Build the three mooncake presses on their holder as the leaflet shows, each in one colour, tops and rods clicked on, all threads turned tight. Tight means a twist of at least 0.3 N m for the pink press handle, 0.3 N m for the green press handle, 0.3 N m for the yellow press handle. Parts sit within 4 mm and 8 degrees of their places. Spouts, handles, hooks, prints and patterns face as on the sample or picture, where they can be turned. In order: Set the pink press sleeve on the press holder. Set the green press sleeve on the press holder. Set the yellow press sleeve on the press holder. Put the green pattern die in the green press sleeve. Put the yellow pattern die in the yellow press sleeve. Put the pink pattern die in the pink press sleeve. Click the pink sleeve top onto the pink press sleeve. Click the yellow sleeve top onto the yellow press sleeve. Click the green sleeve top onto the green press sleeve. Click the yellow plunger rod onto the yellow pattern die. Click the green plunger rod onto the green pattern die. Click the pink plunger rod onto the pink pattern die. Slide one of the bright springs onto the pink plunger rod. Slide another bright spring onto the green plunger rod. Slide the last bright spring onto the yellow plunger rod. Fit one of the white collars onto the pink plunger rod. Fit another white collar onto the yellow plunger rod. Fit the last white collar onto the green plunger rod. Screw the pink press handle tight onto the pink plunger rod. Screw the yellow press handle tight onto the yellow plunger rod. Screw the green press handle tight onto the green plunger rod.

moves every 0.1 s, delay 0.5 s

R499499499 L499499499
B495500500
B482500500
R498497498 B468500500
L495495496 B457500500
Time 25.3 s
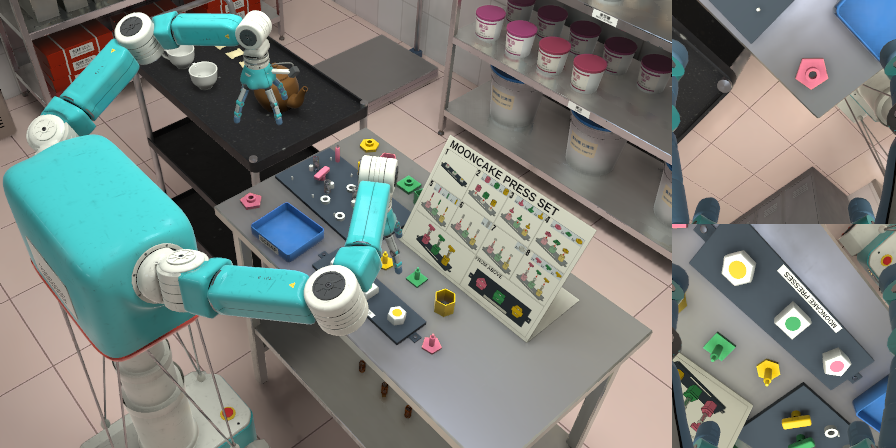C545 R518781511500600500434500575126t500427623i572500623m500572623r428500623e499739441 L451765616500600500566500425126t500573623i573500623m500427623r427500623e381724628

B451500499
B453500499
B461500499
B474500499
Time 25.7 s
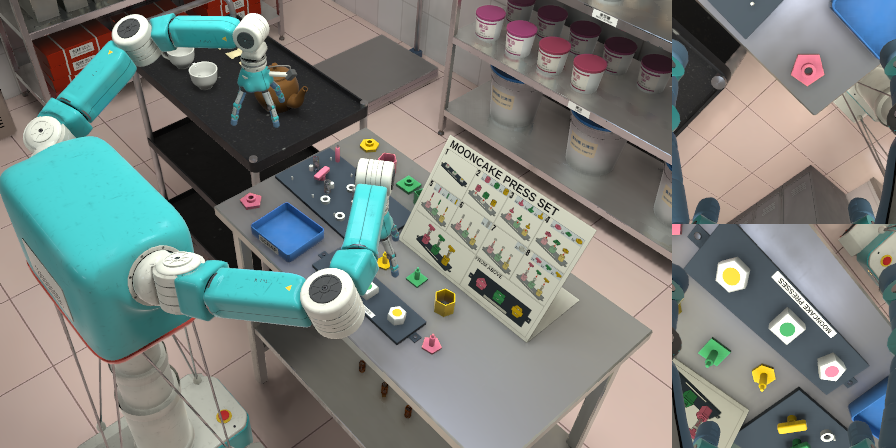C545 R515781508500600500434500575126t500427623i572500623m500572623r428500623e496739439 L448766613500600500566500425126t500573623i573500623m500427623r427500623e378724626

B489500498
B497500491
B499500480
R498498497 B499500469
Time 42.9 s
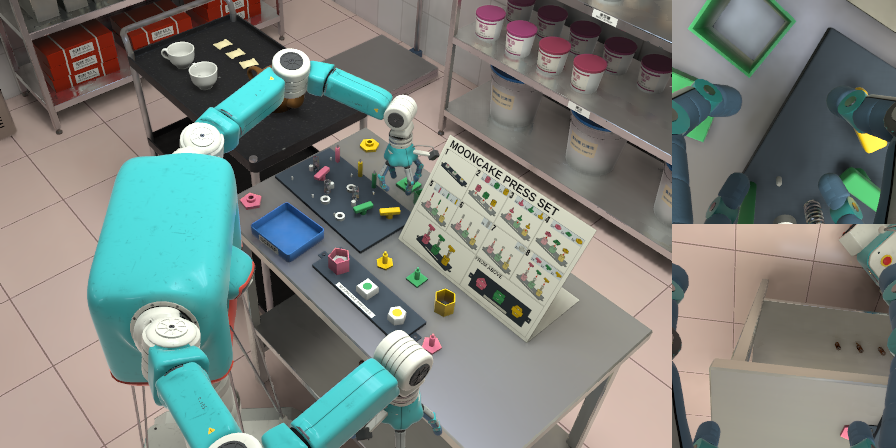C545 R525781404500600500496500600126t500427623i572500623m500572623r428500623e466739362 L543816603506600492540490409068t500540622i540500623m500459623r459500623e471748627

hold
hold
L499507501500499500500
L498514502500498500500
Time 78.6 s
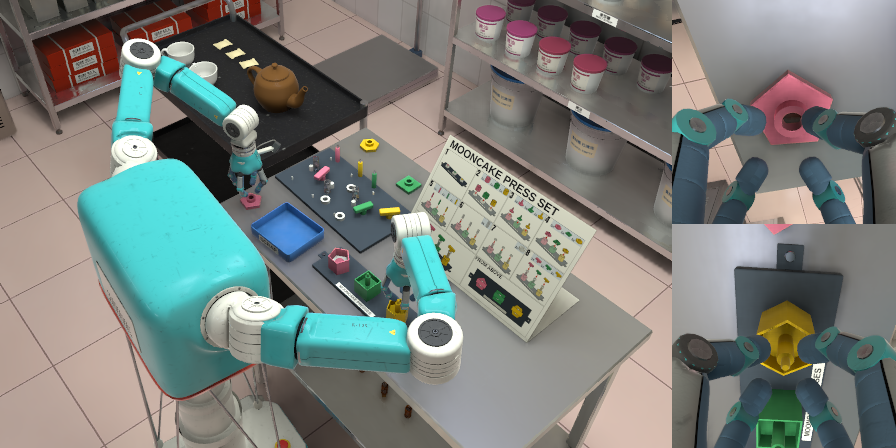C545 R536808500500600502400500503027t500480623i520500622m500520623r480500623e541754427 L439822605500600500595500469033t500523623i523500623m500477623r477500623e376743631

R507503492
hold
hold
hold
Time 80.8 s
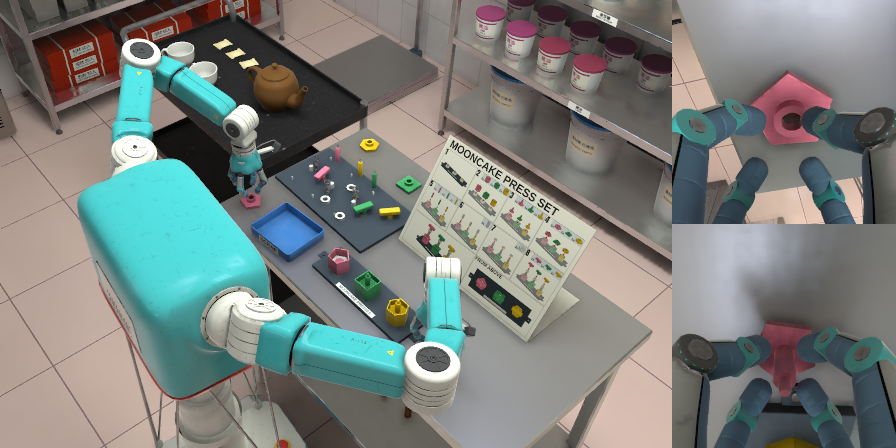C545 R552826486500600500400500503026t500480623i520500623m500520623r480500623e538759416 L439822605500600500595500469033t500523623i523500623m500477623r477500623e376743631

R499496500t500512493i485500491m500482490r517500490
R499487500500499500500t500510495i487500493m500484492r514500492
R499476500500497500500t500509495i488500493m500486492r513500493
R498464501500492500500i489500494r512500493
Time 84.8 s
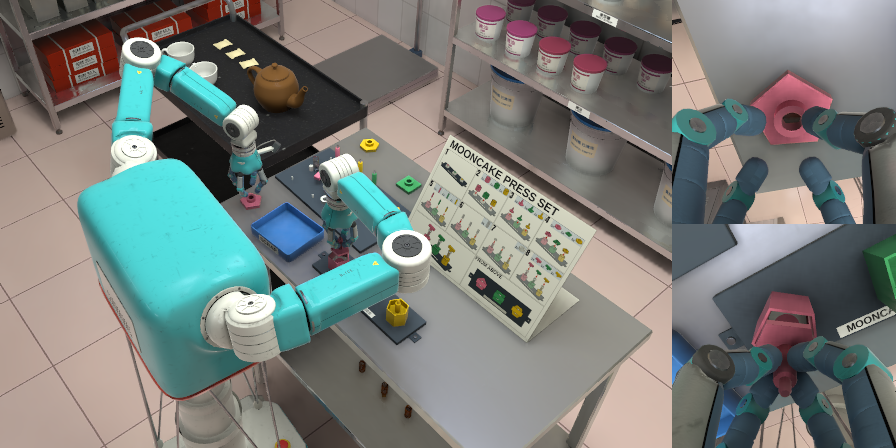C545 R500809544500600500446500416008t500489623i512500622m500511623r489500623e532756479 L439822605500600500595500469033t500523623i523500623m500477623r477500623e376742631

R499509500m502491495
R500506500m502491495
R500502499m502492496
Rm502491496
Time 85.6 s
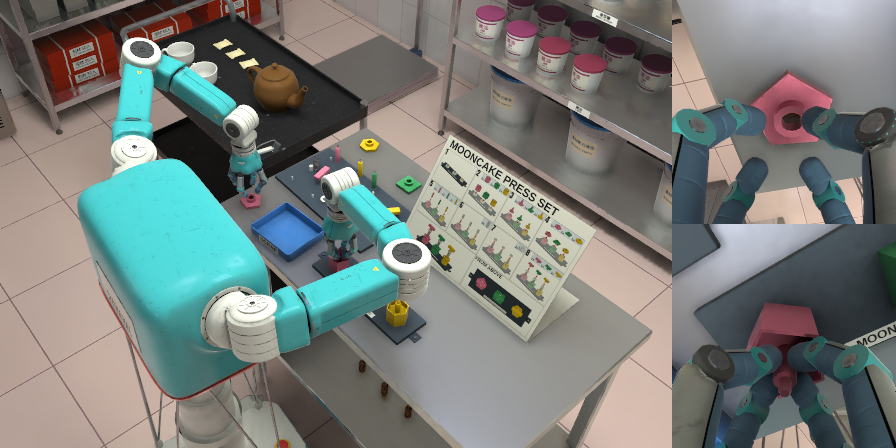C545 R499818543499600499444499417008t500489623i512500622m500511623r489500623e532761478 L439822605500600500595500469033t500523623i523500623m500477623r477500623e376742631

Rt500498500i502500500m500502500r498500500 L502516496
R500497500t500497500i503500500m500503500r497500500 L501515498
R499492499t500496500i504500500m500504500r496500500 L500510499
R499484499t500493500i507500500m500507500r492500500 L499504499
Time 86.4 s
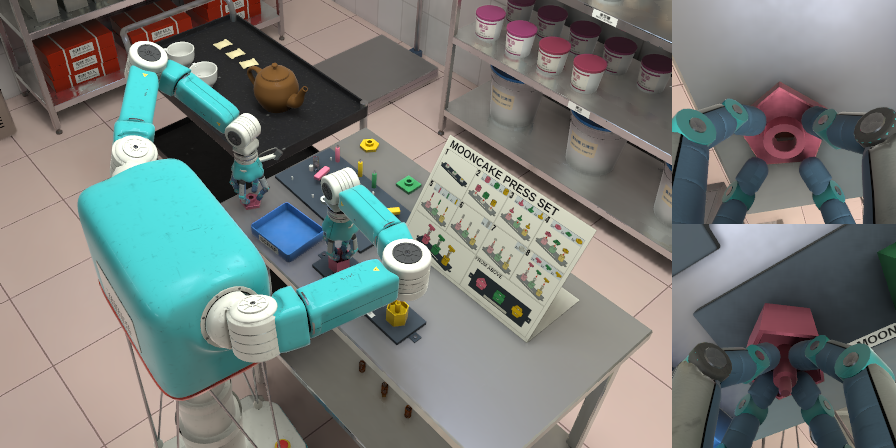C545 R500818543499600499444499417012t500487623i513500623m500513623r488500623e532761478 L440828604500600500595500469033t500523623i523500623m500477623r477500623e379745632

R545499494
R548501493 Lt500501500i500500501
R547501493 Lm500500501
R547501493
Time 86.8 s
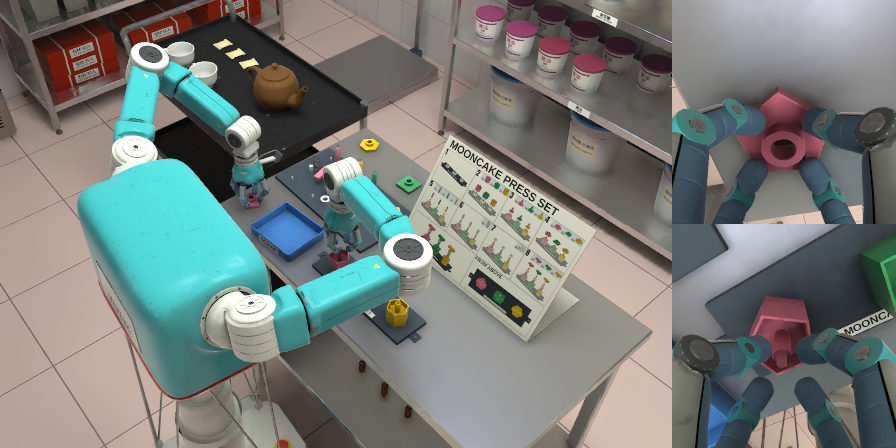C545 R502809543499600500444499417025t500480623i519500623m500519623r481500623e533756477 L440830604500600500595499469033t500523623i523500623m500477623r477500623e380746632

R546502494
R544501494 Li501500500
R537501495 Lt500499500
R527500496
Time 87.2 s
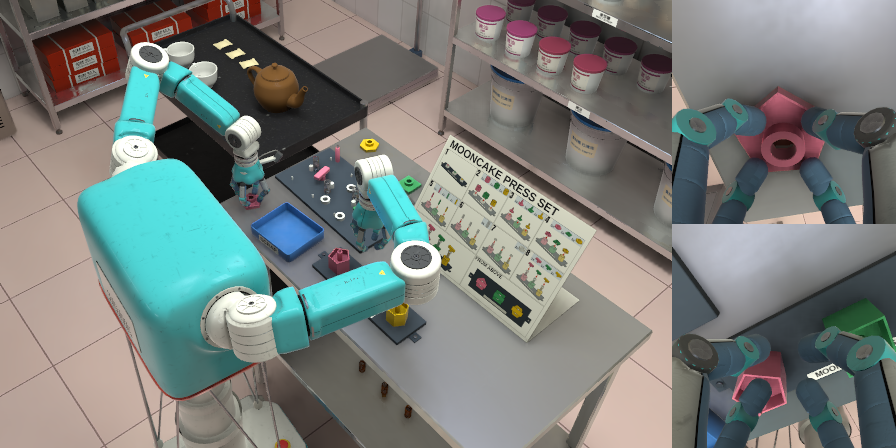C545 R520807541499600499444499417026t500480623i520500623m500520623r480500623e536755470 L440830604500600500595500469033t500523623i523500623m500477623r477500623e380746632

R516500497 L499500500500500500500
R506499499
hold
hold
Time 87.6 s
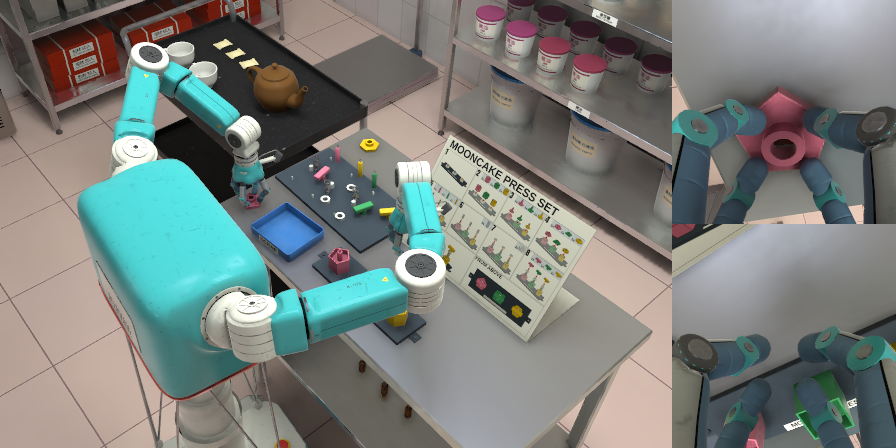C545 R541808538499600499444499417026t500480623i520500623m500520623r480500623e537755466 L440830604500600500595500469034t500524623i523500623m500477623r477500623e380746632

hold
hold
Lt500501500
R498498500
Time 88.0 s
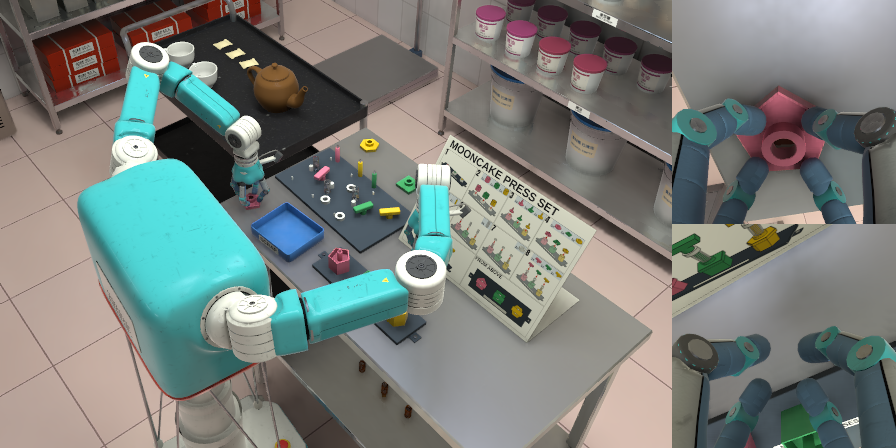C545 R549808537499600499444499417026t500480623i520500623m500520623r480500623e538756466 L440830604500600500595500469033t500523623i523500623m500477623r477500623e380746632

Lm500499500
R499498500
hold
Lt500499500i501500501
Lt500496500i497500500m500503500r504500500
L499501500t500495500i496500500m500504500
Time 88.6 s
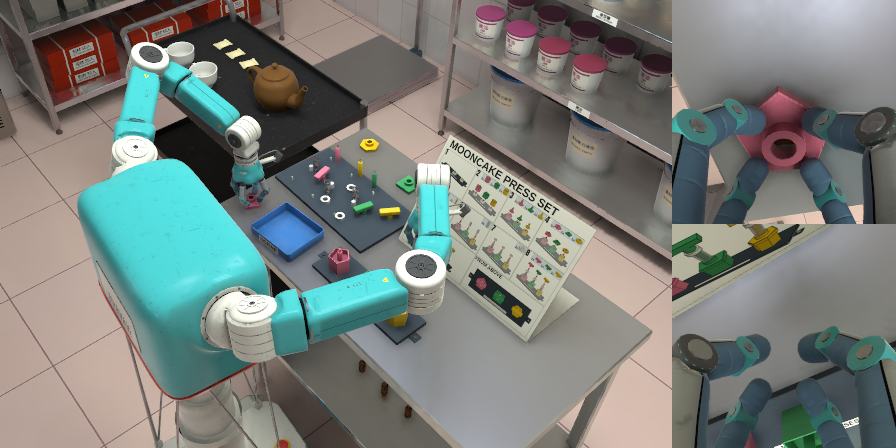C545 R549808537499600499444499417026t500480623i520500623m500520623r480500623e538756466 L440830604500600500595500469033t500523623i523500623m500477623r477500623e380746632

L499502500t500495500i495500500m500505500r505500500
Lt500495500i495500500m500505500r505500500
Lt500497500i495500500
Lt500494497i491500496m500509496r509500496
Lt500488494i483500491m500518491r517500491
Lt500485492i480500488m500522488r521500488
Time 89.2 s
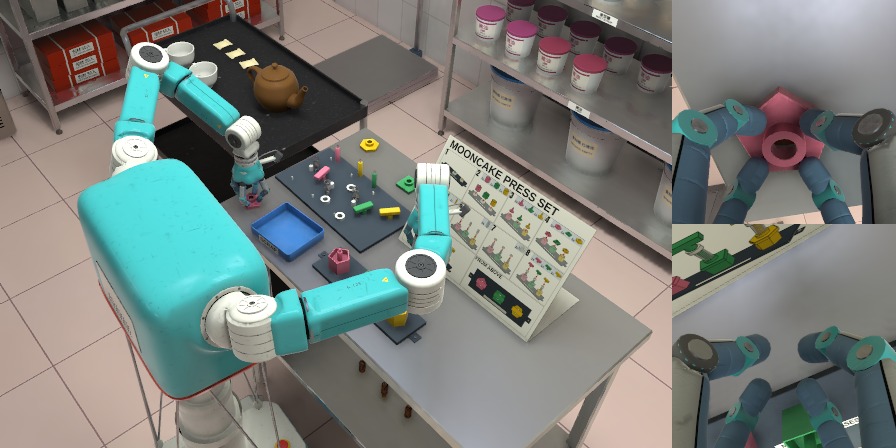C545 R548808538499600499444499417026t500480623i520500623m500520623r480500623e537756466 L440830604500600500595500469029t500521623i522500623m500478623r478500623e380746632

L499500500t500485492i480500489m500521488r521500488
L499490499i480500489m500522488r521500488
L500479497
L509474489500499500500
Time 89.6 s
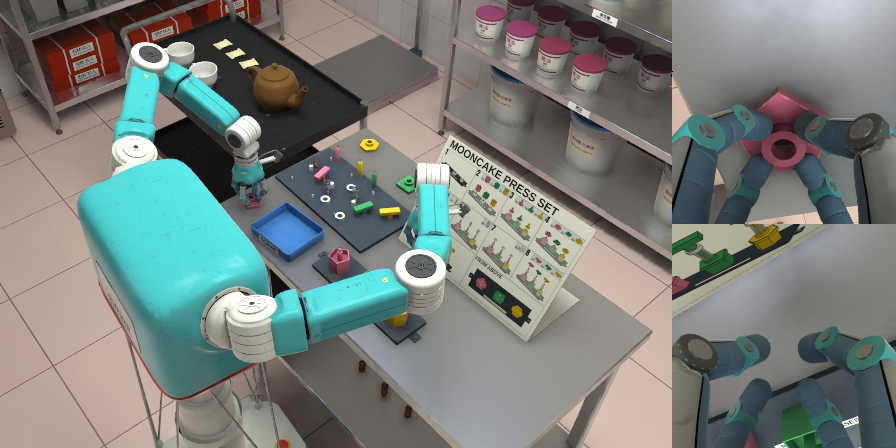C545 R548808538499600499444499417026t500480623i520500623m500520623r480500623e537756466 L440830604500600500595500469023t500517623i518500623m500481623r482500623e380746632

L519476479500498500500
R500499500 L528481471
L532486466500498500500e549497495
L533488464
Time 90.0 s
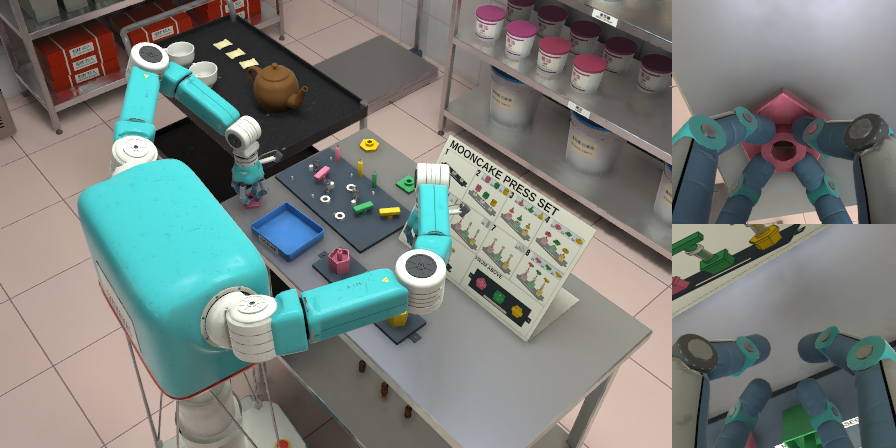C545 R548808538499600499444499417026t500480623i520500623m500520623r480500623e537756466 L440829604500600500595500469019t500515622i516500622m500483622r484500622e379745632

L533488464500498500500
L533488464500498500500
L534488464500498500500
L534489464500498500500
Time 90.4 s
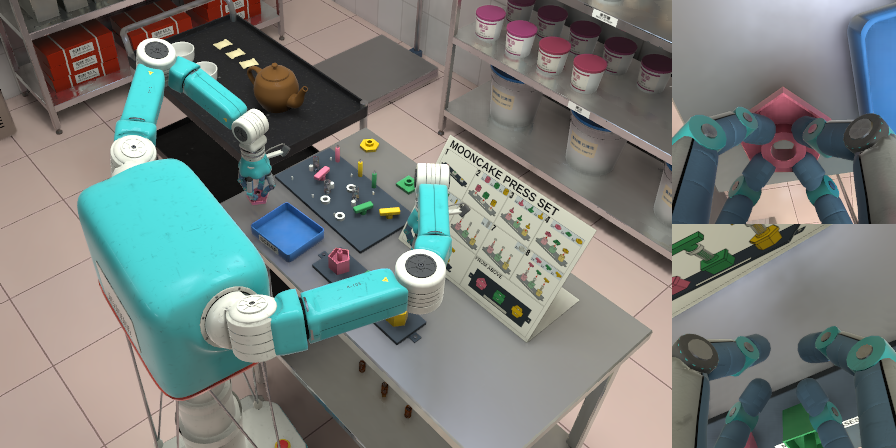C545 R549808538499600499444499417026t500480623i520500623m500520623r480500623e537756466 L448819596500600500596500471019t500516622i516500622m500483622r484500622e388743631

L533488464e543495475
L533488464500498499500
L533488464
L533488465500498500500
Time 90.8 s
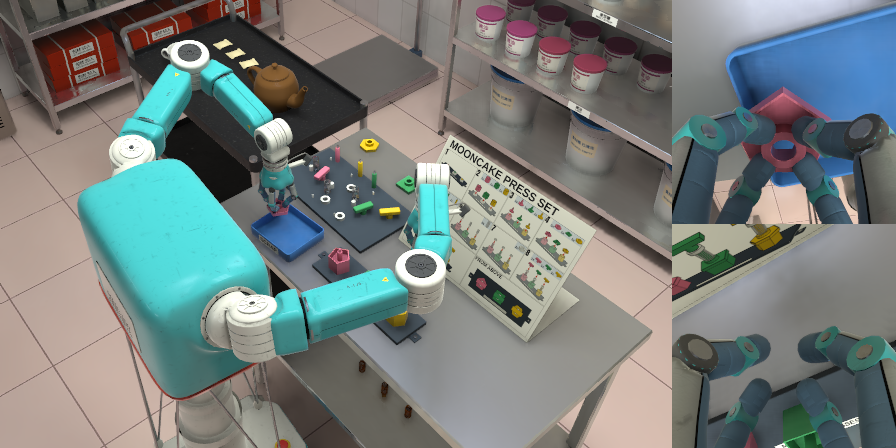C545 R549808538499600499444499417026t500480623i520500623m500520623r480500623e537756466 L463814580500600500597500474019t500516622i516500622m500483622r484500622e411742627

L533488465500498500500
L533490465500498499500
L530493468
L520502478500499500500
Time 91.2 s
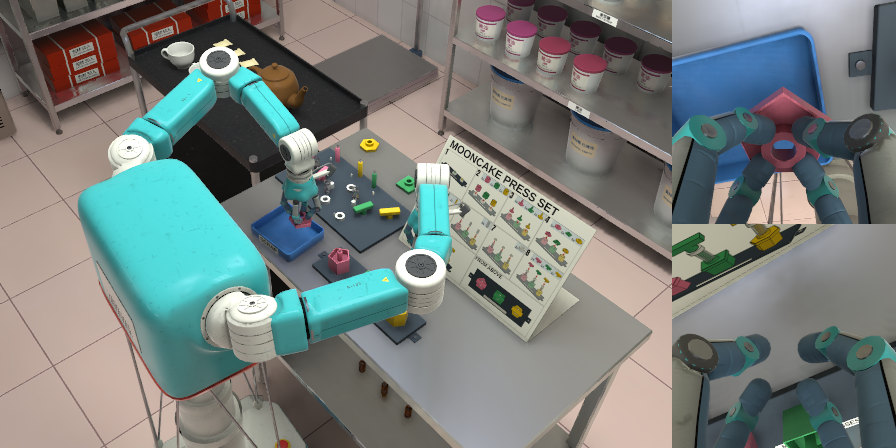C545 R549808538499600499444499417026t500480623i520500623m500520623r480500623e537756466 L478810565500600500597500477019t500516622i516500622m500483622r484500622e430740616

L509511489500499500500
L503509496500499499500
L500502499
hold
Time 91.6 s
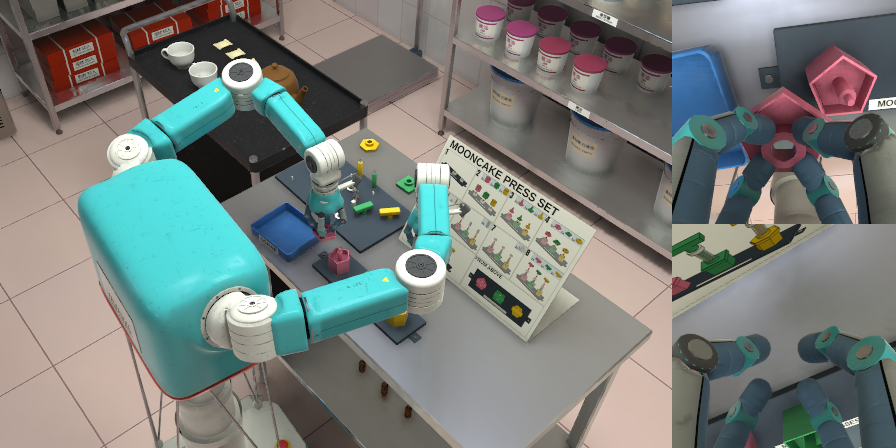C545 R549808538499600499444499417026t500480623i520500623m500520623r480500623e537756466 L494805549500600500598500480019t500516622i516500622m500483622r484500622e445740602

hold
L501506500500495500500
L502513499500491500500
L501514499500493500500
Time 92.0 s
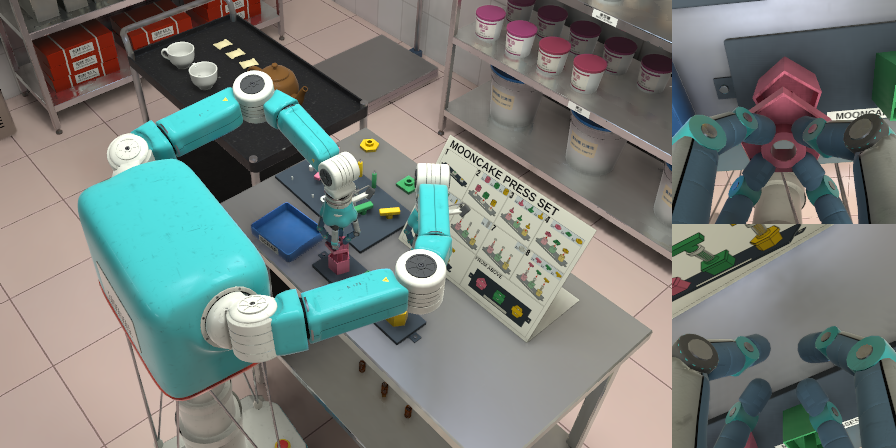C545 R549808538499600499444499417026t500480623i520500623m500520623r480500623e537756466 L500808543500600500598500481019t500516622i516500622m500483622r484500622e451742595

L500511500
L500510500
L500509499
L499509499
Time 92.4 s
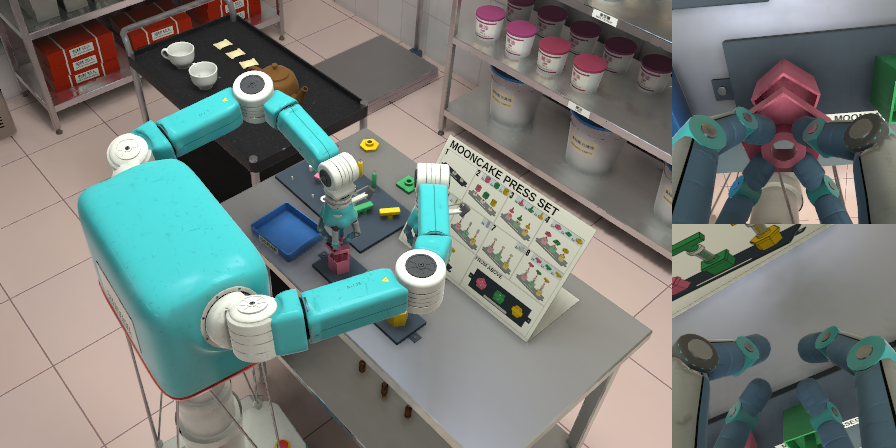C545 R548808538499600499444499417026t500480623i520500623m500520623r480500623e537756466 L500810543500600500599500484019t500516622i516500622m500483622r484500622e451743595

L499509500
L499509500
L499512500
L499513500
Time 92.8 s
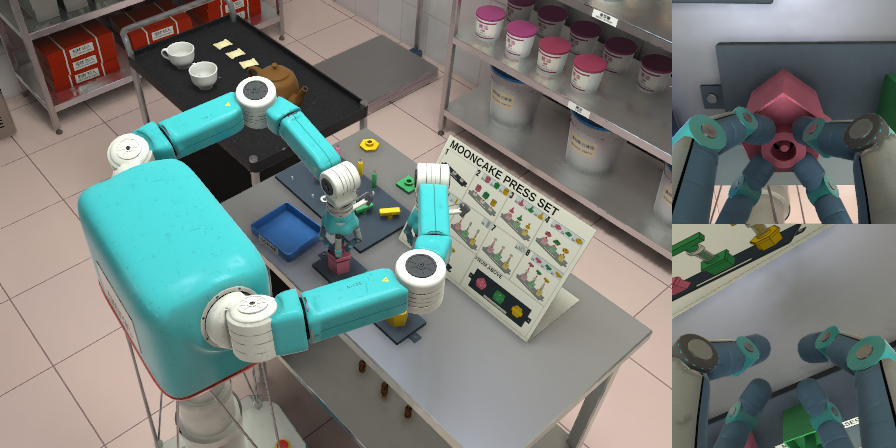C545 R548808538499600499444499417026t500480623i520500623m500520623r480500623e537756466 L501816543500600500600500490019t500516622i516500622m500483622r484500622e452746594

L499512500
L500506500
L499501500
L499496500
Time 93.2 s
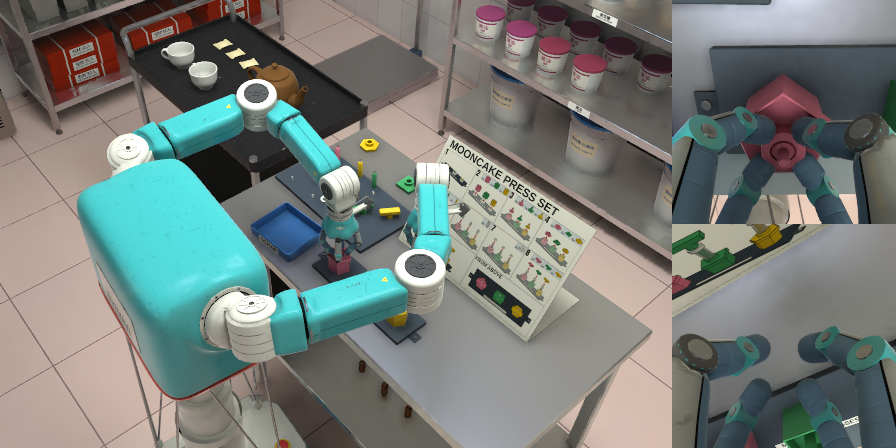C545 R548808538499600499444499417026t500480623i520500623m500520623r480500623e537756466 L501818543501600500600499490018t500515622i516500622m500483622r484500622e452748594

L499493500
L500493499i480500488
hold
hold
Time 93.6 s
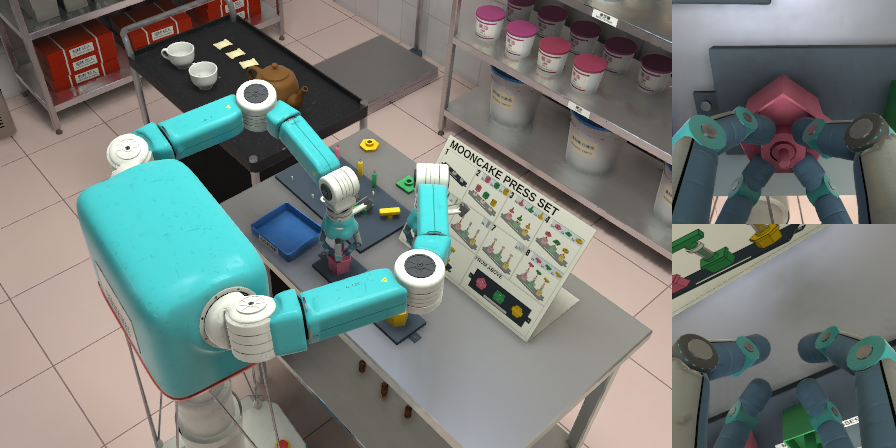C545 R548808538499600499444499417026t500480623i520500623m500520623r480500623e537756466 L500818543501600500600499490018t500515622i516500622m500483621r484500621e452748594

L499498500
hold
L499501500
L499504499
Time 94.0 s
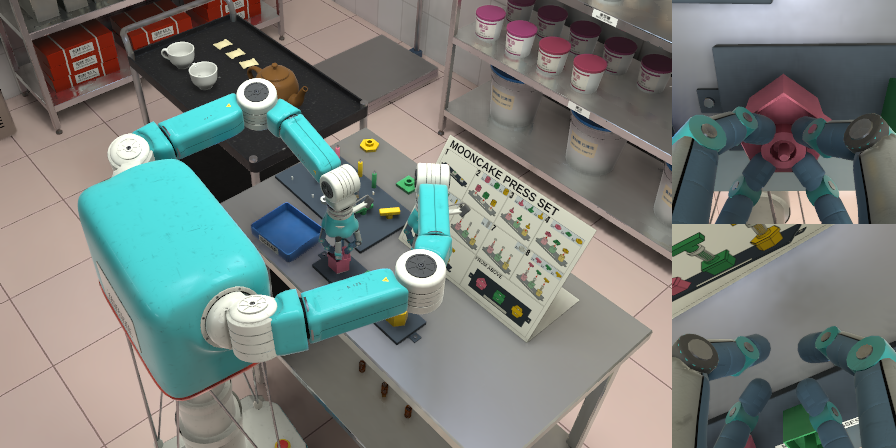C545 R548808538499600499444499417026t500480623i520500623m500520623r480500623e537756466 L501817543500600500600500490018t500515622i516500622m500483622r484500622e452747594

L499504499
L500502500
hold
hold
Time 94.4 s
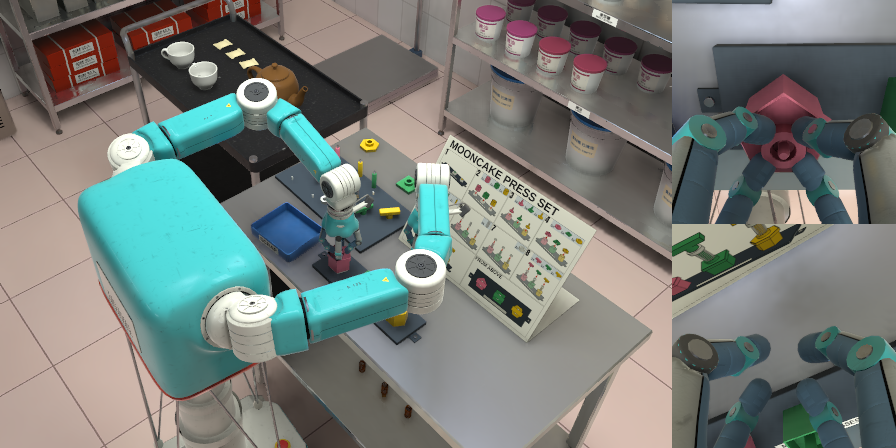C545 R549808538499600499444499417026t500480623i520500623m500520623r480500623e537756466 L500817543500600500600500490019t500515622i516500622m500484622r484500622e452747594

hold
Lt500492496i489500495m500511495r511500495
L499499500t500501500i499500500m500501500r501500500
Lt500502500i501500500m500499500r499500500
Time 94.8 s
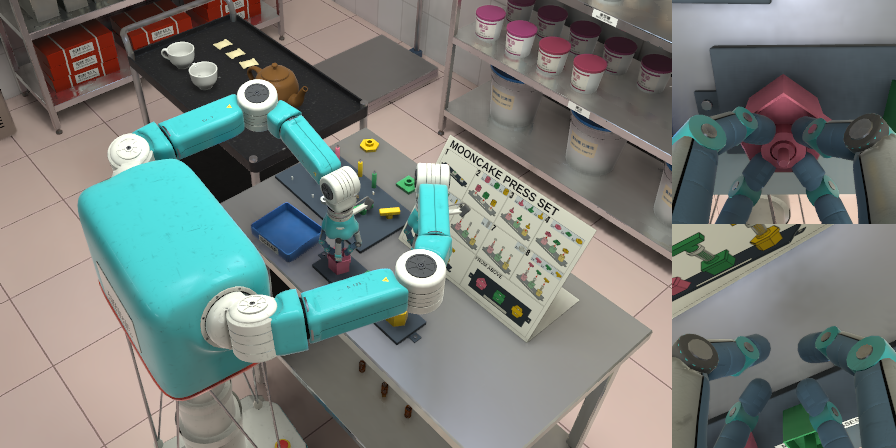C545 R548808538499600499444499417026t500480623i520500623m500520623r480500623e537756466 L500818543500600500600500490018t500515622i516500622m500483622r484500622e452748594

L500497500t500503500i503500500m500498500r498500500
L500488499t500503500i504500500m500497500r497500500
L499478501t500506500i507500500m500494500r494500500
L494474511t500506501m500494501r493500501
L490475523t500505501i505500501m500495501
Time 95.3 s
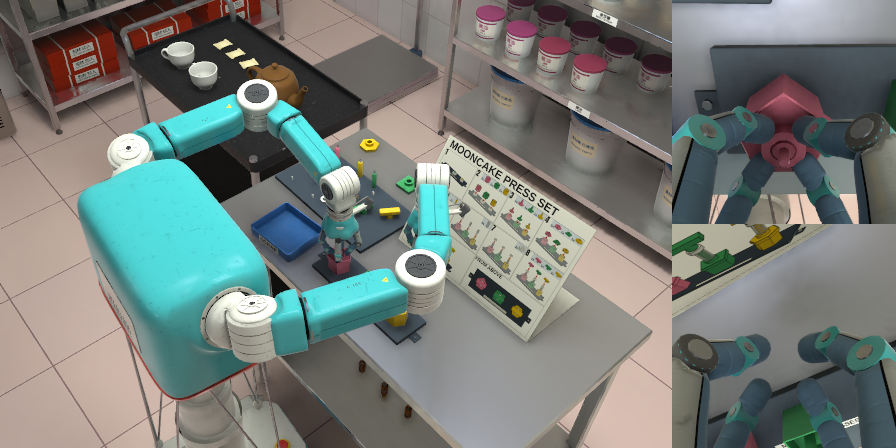C545 R549808538499600499444499417026t500480623i520500623m500520623r480500623e537756466 L500818543500600500600500490021t500517622i517500622m500482622r483500622e452748594

L487485536t500503501i503500501
L484495545t500502500m500498500e473494532
L482500549r499500500
L482500548i501500500m500499500
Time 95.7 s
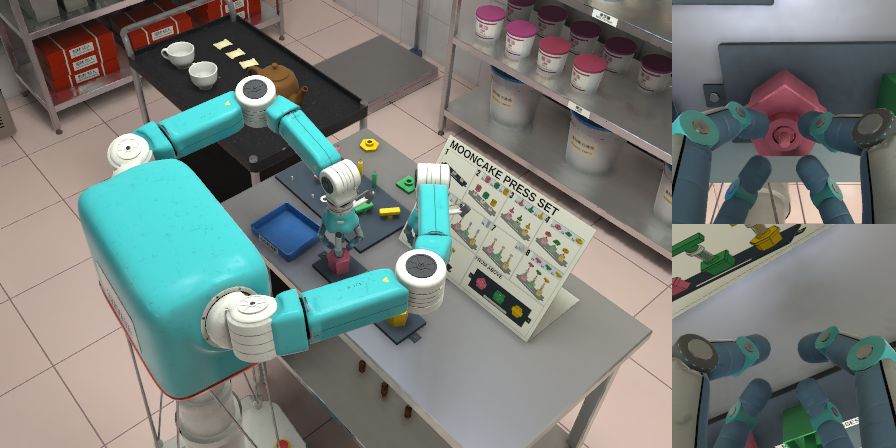C545 R549808538499600499444499417026t500480623i520500623m500520623r480500623e537756466 L500812544500600500600500490030t500521622i522500622m500478622r479500622e451745595

L482501546
L484500543
L487500535
L491499524
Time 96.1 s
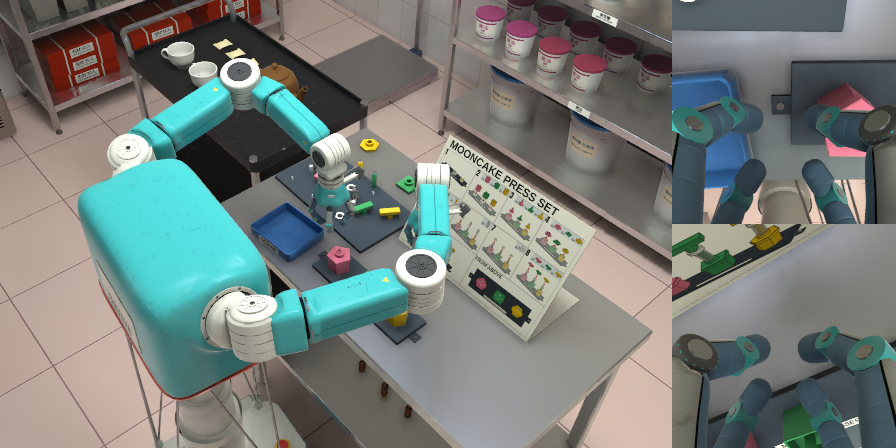C545 R549808538499600499444499417026t500480623i520500623m500520623r480500623e537756466 L494807561501600500600499490037t500526623i525500623m500475623r475500623e442741606

L495499512
hold
hold
L500498499
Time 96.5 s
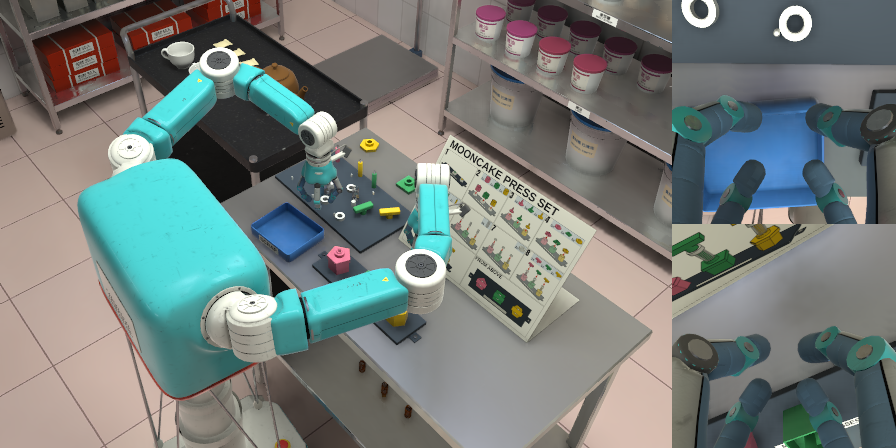C545 R549808538499600499444499417026t500480623i520500623m500520623r480500623e537756466 L487808581500600500600500490038t500526623i526500623m500474623r474500623e428741618

hold
hold
B500500497
B500500488
B499500473
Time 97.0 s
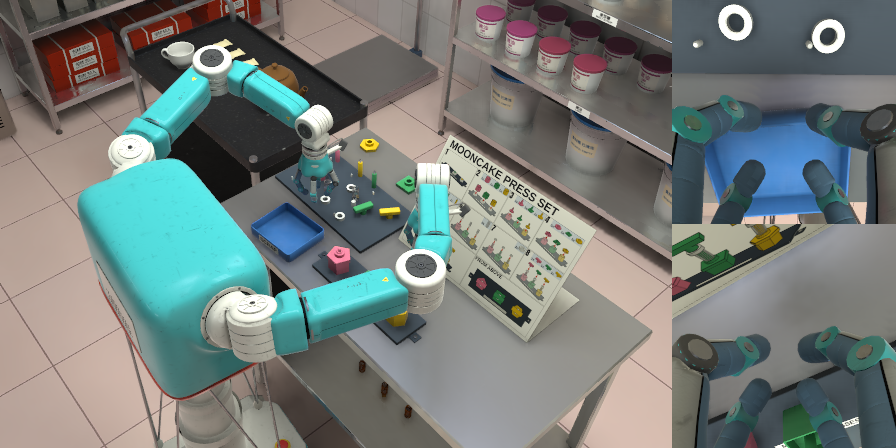C545 R549808538499600499444499417026t500480623i520500623m500520623r480500623e537756466 L485808586500600500600500490038t500526623i526500623m500474623r474500623e423741621

B498499459
R499499497501501500500 L500498498 B498498449
R500499498 B498496441
B498494434
B498492428
